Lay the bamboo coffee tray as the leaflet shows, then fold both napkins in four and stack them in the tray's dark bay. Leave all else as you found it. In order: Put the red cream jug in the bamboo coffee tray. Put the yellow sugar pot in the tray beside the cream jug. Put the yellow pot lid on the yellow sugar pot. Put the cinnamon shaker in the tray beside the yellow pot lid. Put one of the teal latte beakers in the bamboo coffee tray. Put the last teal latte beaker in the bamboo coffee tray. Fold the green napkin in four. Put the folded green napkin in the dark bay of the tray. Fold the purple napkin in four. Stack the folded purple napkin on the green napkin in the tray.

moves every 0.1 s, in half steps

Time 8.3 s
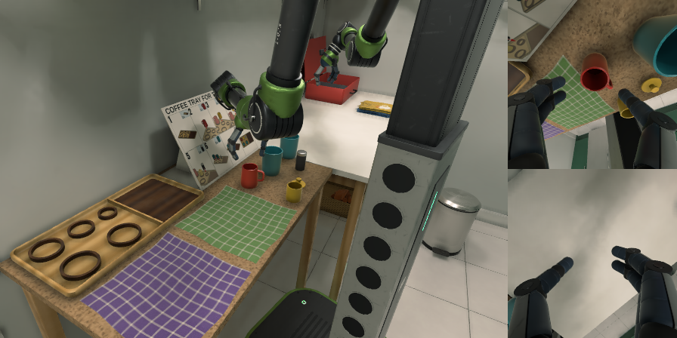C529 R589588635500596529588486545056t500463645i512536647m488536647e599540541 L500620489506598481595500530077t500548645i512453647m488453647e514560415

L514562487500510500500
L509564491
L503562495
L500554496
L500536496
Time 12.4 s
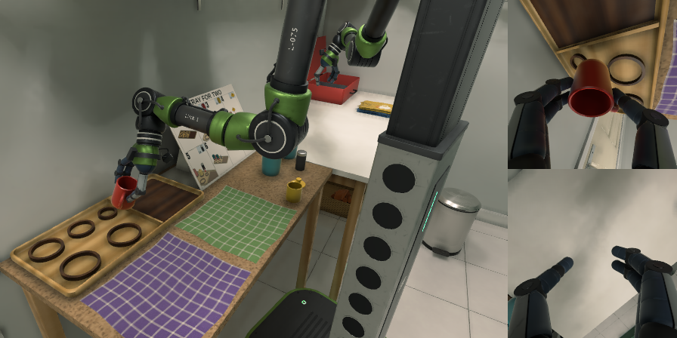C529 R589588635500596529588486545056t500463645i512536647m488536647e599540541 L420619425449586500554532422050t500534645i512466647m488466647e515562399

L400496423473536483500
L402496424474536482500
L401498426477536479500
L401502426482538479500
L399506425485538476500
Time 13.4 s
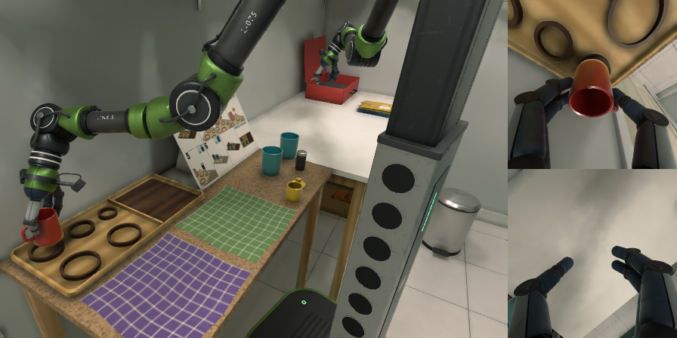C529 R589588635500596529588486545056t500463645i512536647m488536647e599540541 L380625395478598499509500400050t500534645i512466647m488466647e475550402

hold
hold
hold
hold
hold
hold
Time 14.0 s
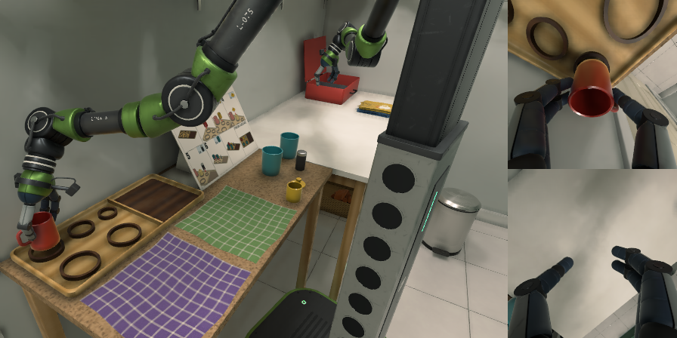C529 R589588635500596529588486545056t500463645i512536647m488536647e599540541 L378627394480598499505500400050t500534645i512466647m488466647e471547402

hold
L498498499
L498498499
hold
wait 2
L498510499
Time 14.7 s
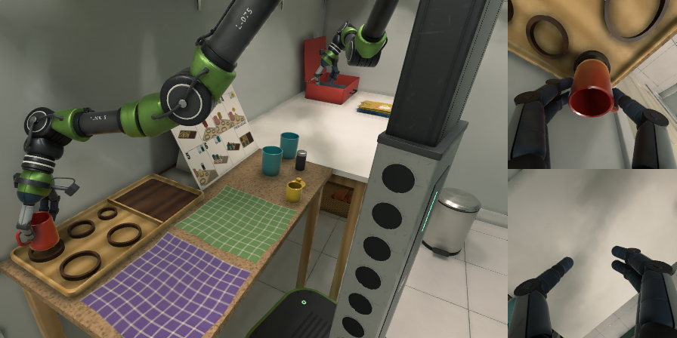C529 R589588635500596529588486545056t500463645i512536647m488536647e599540541 L378627394480598499505500400050t500534645i512466647m488466647e470547402

L498520499
L498526499
L500524500
L503524499
L503522499
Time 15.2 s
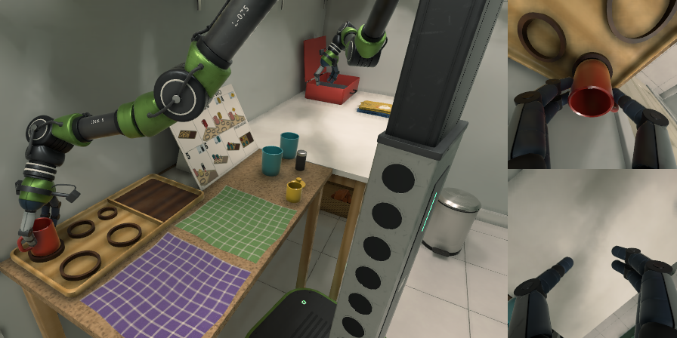C529 R589588635500596529588486545056t500463645i512536647m488536647e599540541 L377632394480598499505500400050t500534645i512466647m488466647e467545403

hold
L501504498
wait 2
Lt500490498i500509498m500508499
Lt500497500i500503500m500503500
Lt500501500i500499500m500499500
Lt500502500i500498500m500498500
Lt500503500i500497500m500497500
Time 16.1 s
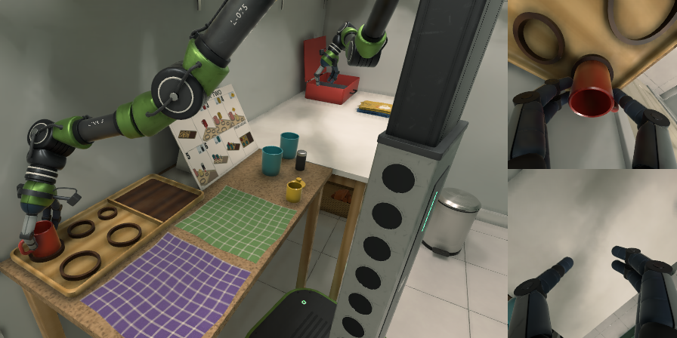C529 R589588635500596529588486545056t500463645i512536647m488536647e599540541 L377634395480598499505500400055t500536645i512464647m488465647e466544403

L501502498t500504500i500496500m500496500
L501500498t500507500i500494500m500494500
Lt500505500i500496500
hold
hold
L501494498
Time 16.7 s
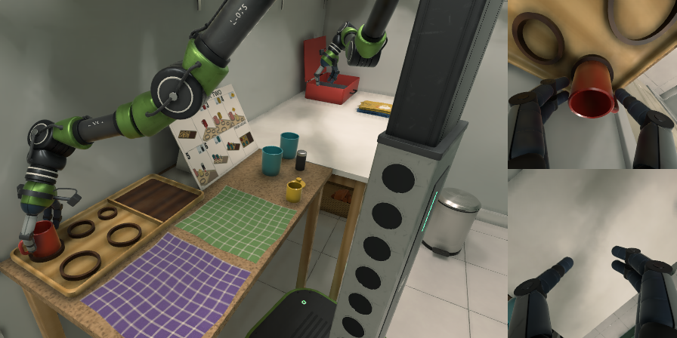C529 R589588635500596529588486545056t500463645i512536647m488536647e599540541 L377634395480598499505500400066t500542645i512459647m488459647e466544403

L501472498
L503446499499500502500
L512428507501494507500
L526426518501488512500t500503500i500497500m500498500
L548442534504480518500
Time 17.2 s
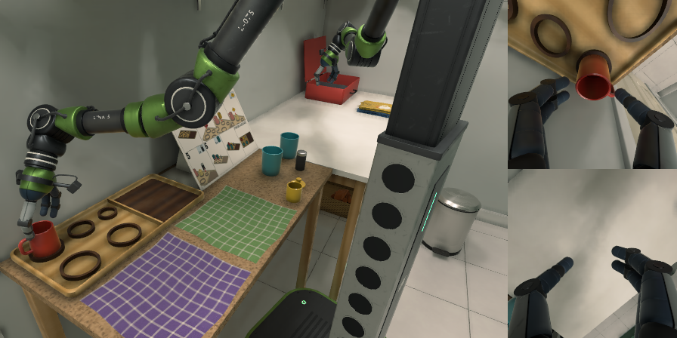C529 R589588635500596529588486545056t500463645i512536647m488536647e599540541 L379624396477597498508500400067t500543645i512459647m488458647e474549403

L568460547507472522500
L582478554510466523500
L589486558515462524500
L591492559517460523500
L594496558521460520500
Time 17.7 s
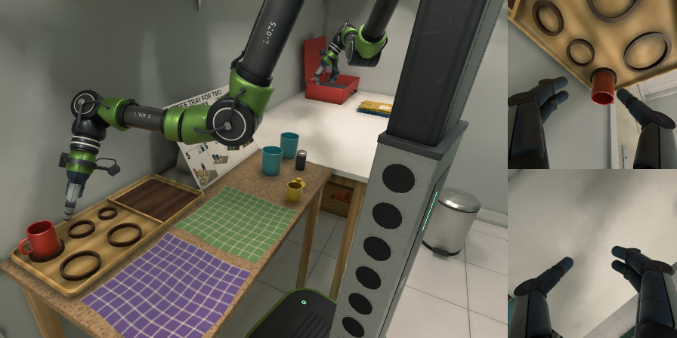C529 R589588635500596529588486545056t500463645i512536647m488536647e599540541 L395618407461592498531511406071t500545645i512456647m488457647e495558403

L596498557523462517500
L599500556527462514500
L600500555529464509500
L598500554533464506500
L597502551534466504500
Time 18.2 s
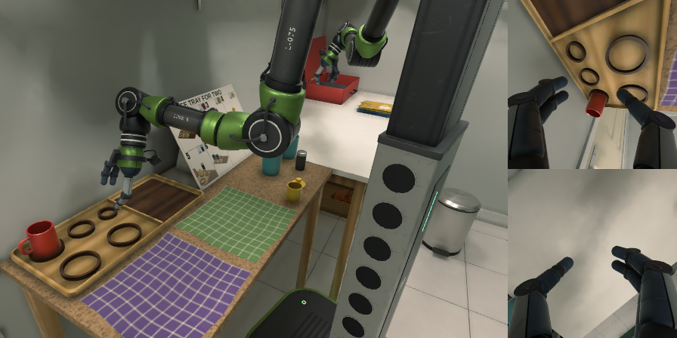C529 R589588635500596529588486545056t500463645i512536647m488536647e599540541 L416617420452587503554532422071t500545645i512456647m488457647e513562399

L597502551534466500500
L598504549533468497500
L599502548535468494500
L598504547535468489500
L596504546535468485500
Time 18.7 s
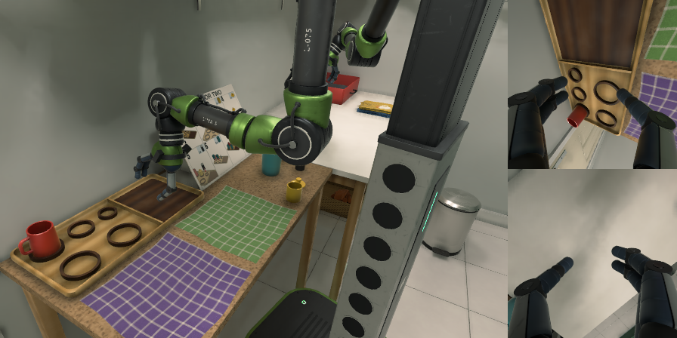C529 R589588635500596529588486545056t500463645i512536647m488536647e599540541 L437618431451587512571547447071t500545645i512456647m488457647e528562393

L592504544534470482500
L593504542534470482500
L594504540532470478500
L594504540531470476500
L592502539529470475500
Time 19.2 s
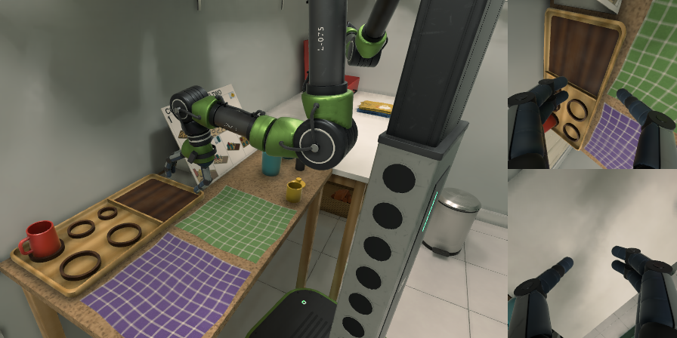C529 R589588635500596529588486545056t500463645i512536647m488536647e599540541 L458618440460589522586545477071t500545645i512456647m488457647e538560386

L592504539528470472500
L593504538525470470500
L595506539523470469500
L599504539520468470500
L601506540517466468500
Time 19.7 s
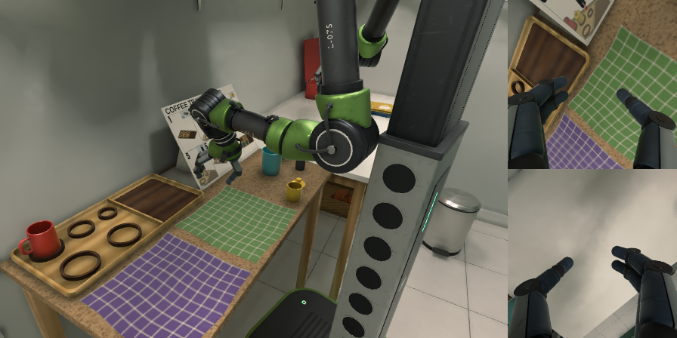C529 R589588635500596529588486545056t500463645i512536647m488536647e599540541 L478619449473592529596527504071t500545645i512456647m488457647e544558378

L600506537510466467500
L599506536506466467500
L601506535503464468500
L603506536502462470500
L606506535498460474500
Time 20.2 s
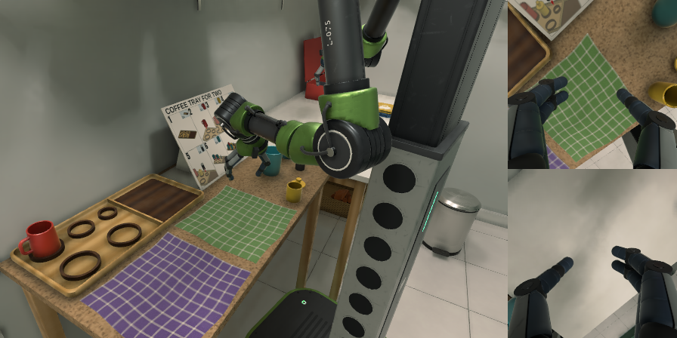C529 R589588635500596529588486545056t500463645i512536647m488536647e599540541 L500620457486595527595505530071t500545645i512456647m488457647e543556368

L607508533494458477500
L609508533491458479500
L612510532489456483500
L614512533488456489500
L615514531489456494500
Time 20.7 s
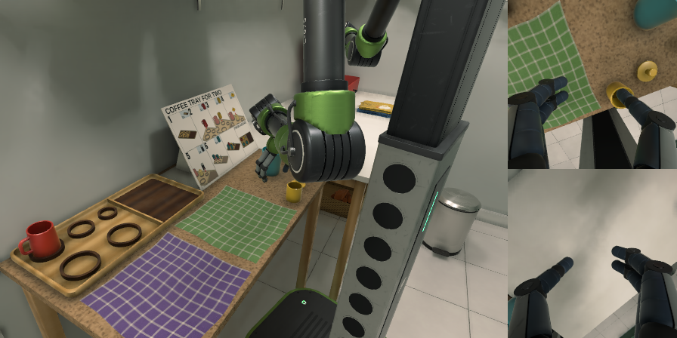C529 R589588635500596529588486545056t500463645i512536647m488536647e599540541 L523622464491598515581498559071t500545645i512456647m488457647e527555360

L604518525493462496500
L589518520496468498500
L558514510
hold
hold
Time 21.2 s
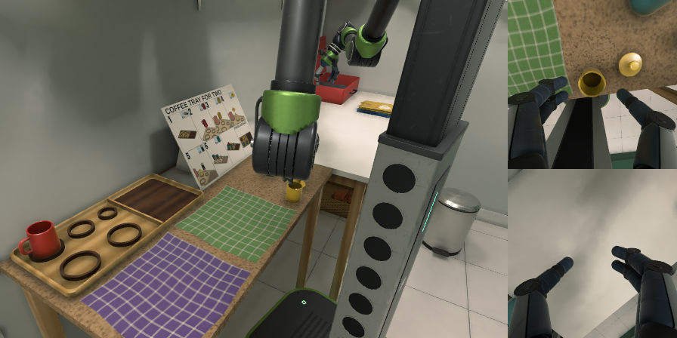C529 R589588635500596529588486545056t500463645i512536647m488536647e599540541 L540626467490599509567500574071t500545645i512456647m488457647e515557366

hold
hold
hold
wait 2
L499500497500498500500
L500500496
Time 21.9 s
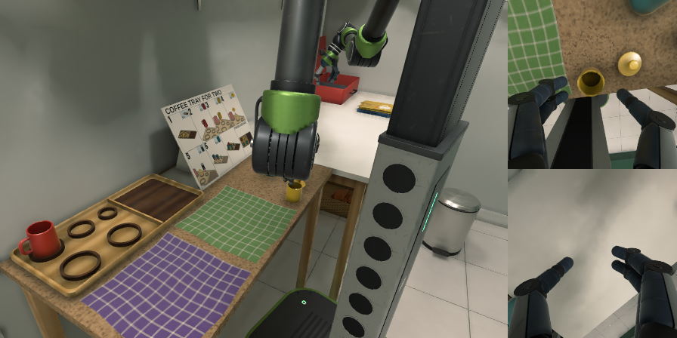C529 R589588635500596529588486545056t500463645i512536647m488536647e599540541 L540626467490599509567500574071t500545645i512456647m488457647e515557366

hold
hold
hold
L499516497
L499536497
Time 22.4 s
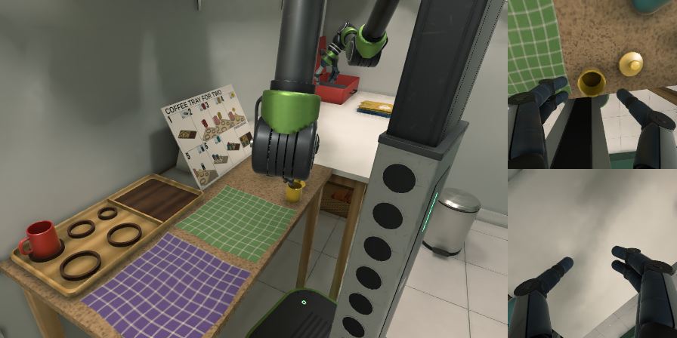C529 R589588635500596529588486545056t500463645i512536647m488536647e599540541 L540626467490599509566500575071t500545645i512456647m488457647e515557366

L500550500500502500500
L500554500
L500552500
L499546497
L499532497
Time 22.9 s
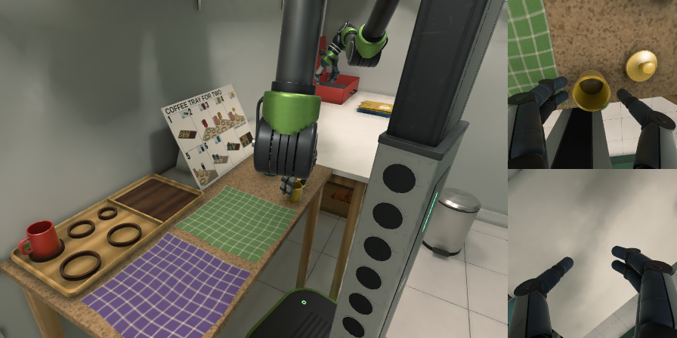C529 R589588635500596529588486545056t500463645i512536647m488536647e599540541 L540638467490599509567500574071t500545645i512456647m488457647e515558368

hold
hold
Lt500496500i500504500m500504500
Lt500488500i500512500m500512500
Lt500488500
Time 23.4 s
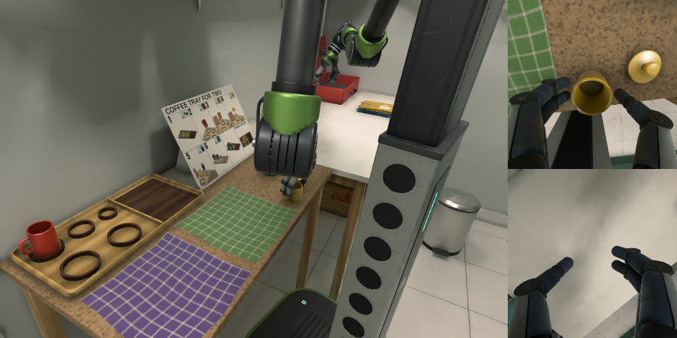C529 R589588635500596529588486545056t500463645i512536647m488536647e599540541 L540639467490599509567500574058t500538646i512463647m488463647e516558369

Lt500488500i500512500m500512500
Lt500488500i500512500m500512500
Lt500497499i500502499m500503499
Lt500494498i500504498m500506498
Lt500488496i500508497m500509497
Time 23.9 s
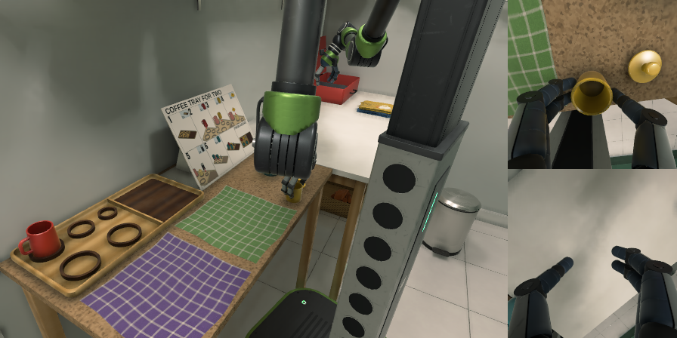C529 R589588635500596529588486545056t500463645i512536647m488536647e599540541 L540640467490599509567500574046t500532645i512469647m488469647e516558369

L499494497m500510498
L492474498502498501500t500487497i500510498m500512498
L477452497502496501500
L441448492500488500500
L407454487500482500500
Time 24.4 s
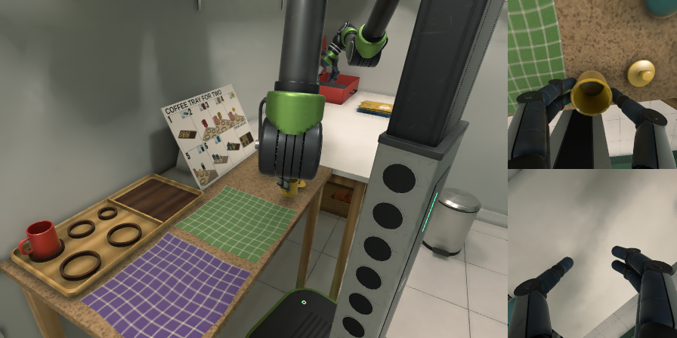C529 R589588635500596529588486545056t500463645i512536647m488536647e599540541 L534633467490599509564500577044t500531645i512470646m488469647e517557366

L380468482500476500500
L372476478499474502500
L367484473499472502500
L366488471499472502500
L366492468501472503500
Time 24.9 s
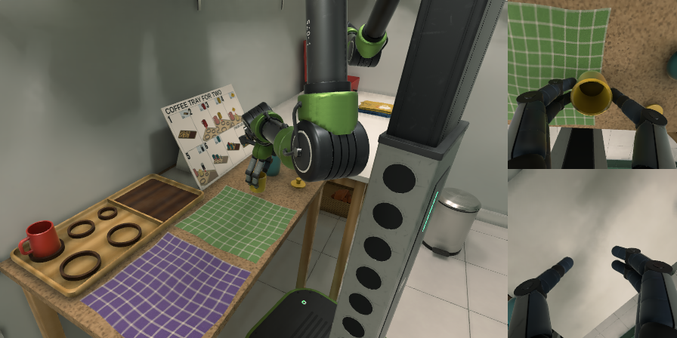C529 R589588635500596529588487545056t500463645i512536647m488536647e599540541 L506628463489599506548500588044t500531645i512470646m488469647e532556364

L366492466501472503500
L366494463499472502500
L367494462499472502500
L366496459499472502500
L368496455499472502500
